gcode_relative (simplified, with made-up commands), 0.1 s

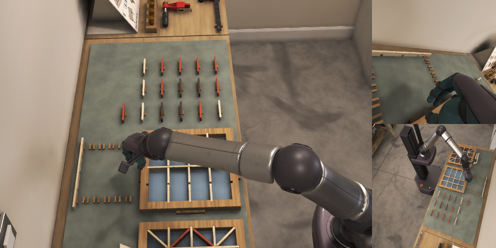R 641 -212 72, 1 -5 -100, 61 -79 5, 13, tips 15 33 124, 24 60 125, 6 61 125, -10 40 66, -21 39 60. Base. Camera 508 640 1254, -1 -64 -77, -100 3 -2

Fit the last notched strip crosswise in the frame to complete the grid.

G91 G1 X13.5 Y1.7 Z0.1 A0.1 B0.0 C3.8 S12.7
